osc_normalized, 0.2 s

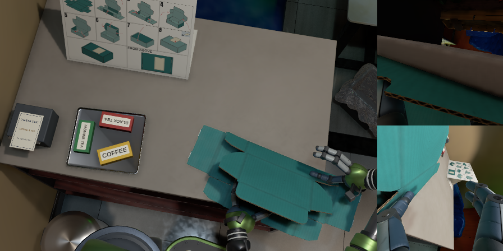R 517 -135 108, 9 96 -25, 29 22 93, 103, tips 0 -62 146, 12 58 147, -12 58 147. L 401 -4 15, 95 -25 -18, 24 97 -7, 126, tips 0 75 145, 12 -74 147, -12 -74 147. Base. Camera 134 137 1365, 28 9 -96, 33 -94 0

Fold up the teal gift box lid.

[0.123, -0.025, 0.035, 0.059, 0.063, -0.018, -0.75, 0.000, 0.000, 0.000, 0.000, 0.000, 0.000, 0.000, 0.000, 0.000, 0.000, 0.000, 0.000, 0.000, 0.000, 0.000, -0.86, 0.000, 0.000, 0.000, 0.000, 0.000, 0.000, 0.000, 0.000, 0.000, 0.000, 0.000, 0.000]
